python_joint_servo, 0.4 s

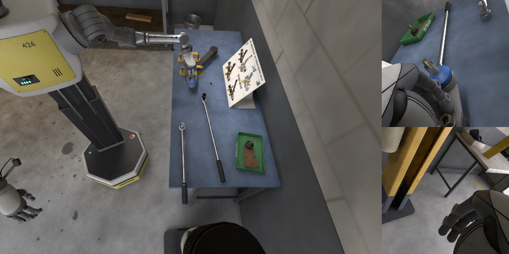R joints 43 69 -87 134 8 -63 90, 484 -226 194, 0 0 -100, 99 17 0, 43, tips 14 21 134, 25 81 135, 7 80 136, -11 81 131. L joints -43 25 62 90 82 -74 -63, -17 725 96, -1 -1 -100, -99 -11 2, 25, tips 15 -31 134, 25 -72 135, 7 -72 135, -11 -46 65. Torso joints 921. Base. Camera 826 250 1025, -42 28 -87, 45 89 7
right.servo_j([0.753, 1.208, -1.512, 2.335, 0.138, -1.091, 1.563])
right.gripper.move(0.043)
right.move_thumb(0.014, 0.021, 0.134)
right.move_index(0.025, 0.081, 0.135)
right.move_middle(0.007, 0.080, 0.136)
right.move_ring(-0.011, 0.081, 0.131)
left.servo_j([-0.757, 0.437, 1.077, 1.563, 1.423, -1.287, -1.092])
left.gripper.move(0.025)
left.move_thumb(0.015, -0.031, 0.134)
left.move_index(0.025, -0.072, 0.135)
left.move_middle(0.007, -0.072, 0.135)
left.move_ring(-0.011, -0.046, 0.065)
torso.move(0.921)
base.move(0.000, 0.000, 0.000)

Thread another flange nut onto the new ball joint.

right.servo_j([0.753, 1.206, -1.513, 2.333, 0.138, -1.090, 1.563])
right.move_thumb(0.014, 0.020, 0.135)
left.servo_j([-0.580, 0.141, 1.158, 1.860, 0.651, -1.115, -0.102])
left.gripper.move(0.024)
left.move_thumb(0.015, -0.030, 0.134)
left.move_index(0.026, -0.071, 0.135)
left.move_middle(0.007, -0.071, 0.135)
left.move_ring(-0.011, -0.043, 0.071)
